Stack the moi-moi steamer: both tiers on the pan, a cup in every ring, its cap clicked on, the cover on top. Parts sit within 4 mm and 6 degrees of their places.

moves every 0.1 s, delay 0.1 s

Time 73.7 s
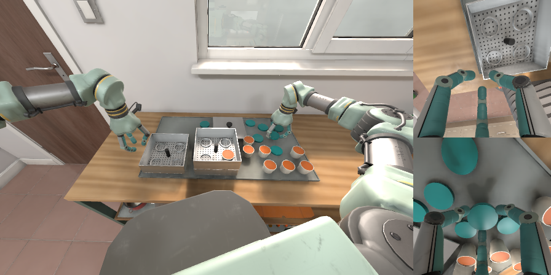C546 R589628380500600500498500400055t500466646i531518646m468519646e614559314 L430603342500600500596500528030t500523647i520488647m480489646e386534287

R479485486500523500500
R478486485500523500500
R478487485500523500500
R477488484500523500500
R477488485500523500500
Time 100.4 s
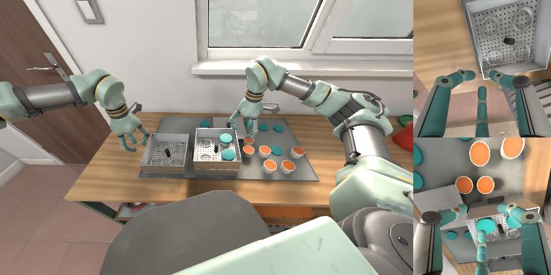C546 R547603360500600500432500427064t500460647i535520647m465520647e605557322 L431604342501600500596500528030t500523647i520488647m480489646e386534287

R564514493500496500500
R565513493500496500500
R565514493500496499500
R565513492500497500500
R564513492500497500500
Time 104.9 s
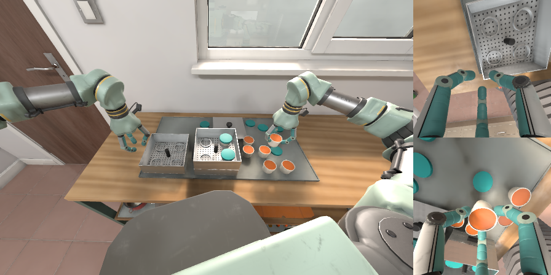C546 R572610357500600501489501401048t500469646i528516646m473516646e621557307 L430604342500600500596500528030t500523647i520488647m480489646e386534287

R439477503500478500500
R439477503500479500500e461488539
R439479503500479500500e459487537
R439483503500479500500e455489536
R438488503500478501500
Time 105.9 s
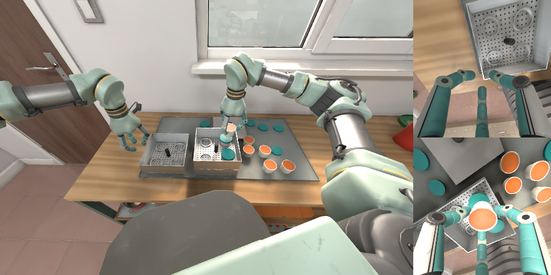C546 R519599361500600500551500414048t500469646i528516646m473516646e584550335 L431603342500600500596500528030t500523647i520488647m480489646e386534287

R442497503501480500500
R451497502501483501500
R465498501500488501500
R481500500
R493501499
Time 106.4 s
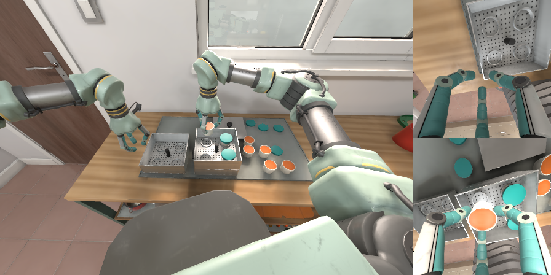C546 R500599362500600500569500428048t500469646i528516646m473516646e567548340 L431603342501600500596500528030t500523647i520488647m480489646e387534287

hold
R501500499501500500500
hold
hold
hold
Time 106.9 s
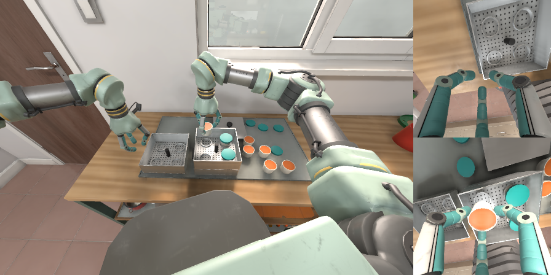C546 R500600362500600501569501428048t500469646i528516646m473516646e566549340 L431603342501600500596500528030t500523647i520488647m480489646e386534287

hold
hold
R501498499
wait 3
R500512498
R500525498
R500537498499500500500
R500539499e496530500
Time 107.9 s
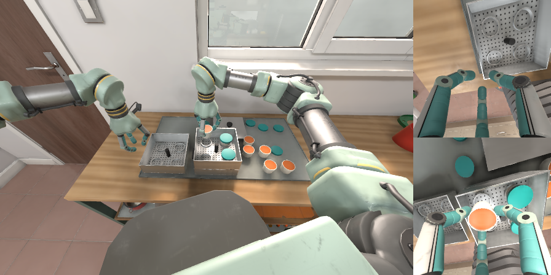C546 R500606362500600500569500428048t500469646i528516646m473516646e566553340 L431603342501600500596500528030t500523647i520488647m480489646e386534287

R500533500
R500525499t500509497i488492495m512494496
R500514499t500503499i496497499m504498499
R501507498t500499500i501500500m499500500
Rt500498500i502501500m498501500
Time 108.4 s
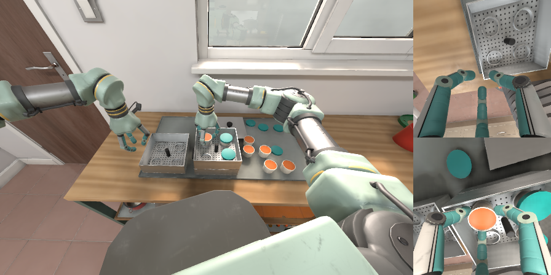C546 R500617362500600500569500428050t500468646i530516647m472516646e566561339 L431603342501600500596500528030t500523647i520488647m480489646e386534287

Rt500497500i502502500m497502500
Rt500496500i503502500m497502500
Rt500495500i503502500m496502500
Rm497502500
hold
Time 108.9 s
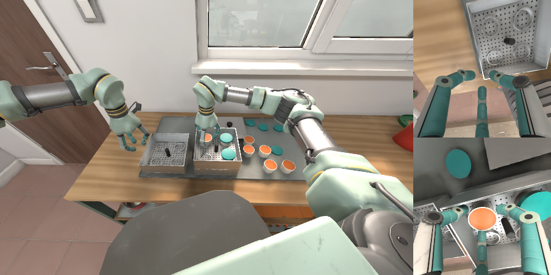C546 R500617362500600500569500428060t500462647i533519647m467519646e567561339 L431603342501600500596500528030t500523647i520488647m480489646e386534287

R500490499
R500474499
R499459503500502499500t500497500i502502500m497502500
R497451509501506499500
R494458521500511499500
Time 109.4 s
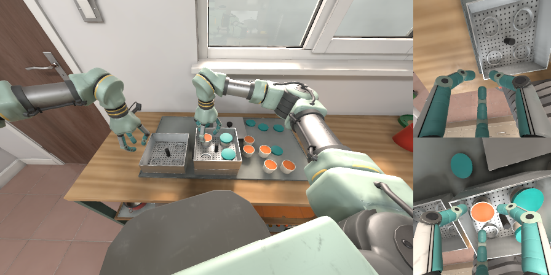C546 R499606364500600500567500426065t500459647i535520647m465520646e565553340 L431603342501600500596500528030t500523647i520488647m480489646e386534287

R491473534500516500500
R489492546500519500500i501500500
R487507552501521500500
R488519549501520500500
R491529538501517500500
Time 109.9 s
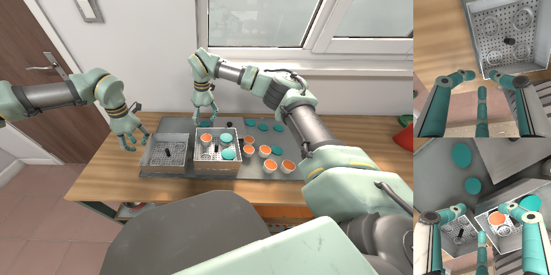C546 R495603382500600499545499411067t500459646i536521647m464521646e552549341 L431603342501600500596500528030t500523647i520488647m480489646e387534287

R495540525501512500500
R498552512
R500556504
R501551499e493536496
R501536498e494528496
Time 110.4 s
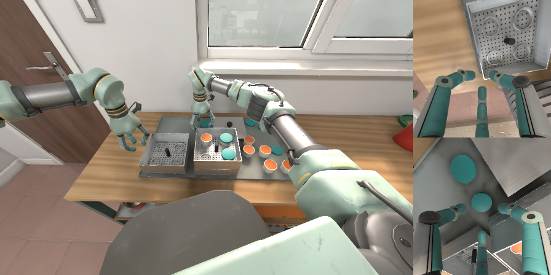C546 R493623389501600499536499407067t500459646i536521647m464521646e545562340 L431603341501600500596500528030t500523647i520488647m480489646e387534287

R501520498
R501508499
hold
hold
hold
R500508499
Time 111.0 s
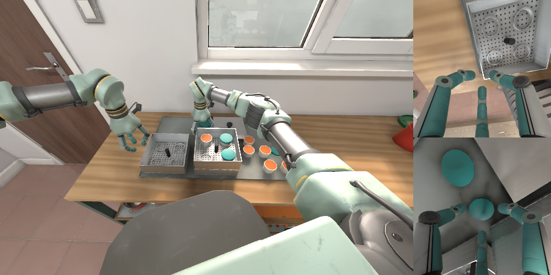C546 R493630389500600500536500407067t500459646i536521647m464521646e545566340 L431604341501600500596500528030t500523647i520488647m480489646e386534287

R500517499
R500521499
R500519499t500504500i496498500m503498500
R500512499t500505500m504498500
R501508499t500505500i496498500
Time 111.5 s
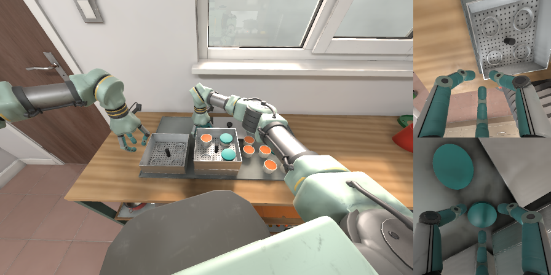C546 R493637389500600500536500407062t500462647i534519647m466520646e543571339 L431604341501600500596500528030t500523647i520488647m480489646e387534287

Rt500505500i496497500m504498500
Rt500504500i496497500m504498500
hold
Ri496498499
Rt500504499i494497499m505497499
hold
R501494498t500505499i494496499m506496499
